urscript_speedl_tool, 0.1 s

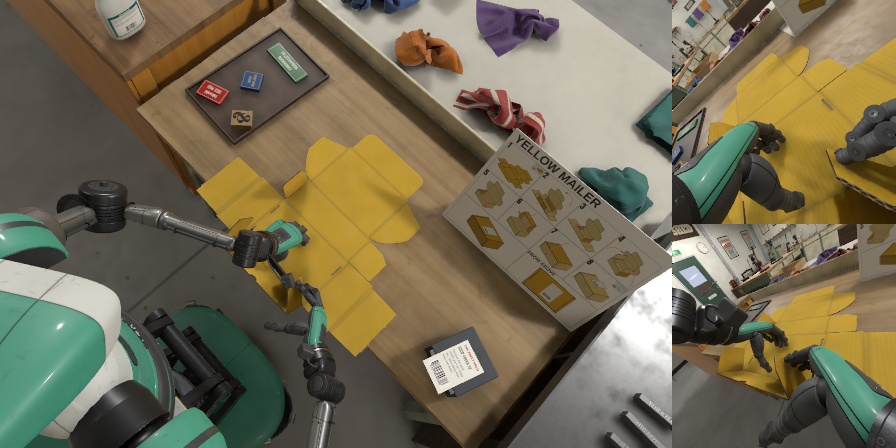R -56 1114 200, -75 48 46, 57 12 81, 96, tips 15 -12 123, 22 106 124, 4 107 125, -13 107 122, -28 105 102. L -56 1162 336, -6 100 -7, -70 -9 -71, 75, tips 15 -3 125, 22 -96 125, 4 -89 124, -12 -92 122, -28 -93 108. Base. Camera 1183, 5 94 34, 100 -5 0

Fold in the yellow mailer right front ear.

speedl(in_tool([-0.008, -0.080, 0.048, 0.39, -0.63, -0.80]), a=5) # right
rq_move(0) # right
set_thumb([0.000, 0.000, 0.000]) # right
set_index([-0.004, -0.011, 0.005]) # right
set_middle([0.000, -0.009, -0.002]) # right
set_ring([0.000, 0.000, 0.000]) # right
set_little([0.000, 0.000, 0.000]) # right
speedl(in_tool([0.000, 0.000, 0.000, 0.00, 0.00, 0.00]), a=5) # left
rq_move(42) # left
set_thumb([0.000, 0.000, 0.000]) # left
set_index([-0.001, 0.010, 0.002]) # left
set_middle([0.004, -0.014, 0.009]) # left
set_ring([0.000, 0.000, 0.000]) # left
set_little([0.000, 0.000, 0.000]) # left
set_base([0.000, 0.000, 0.00])
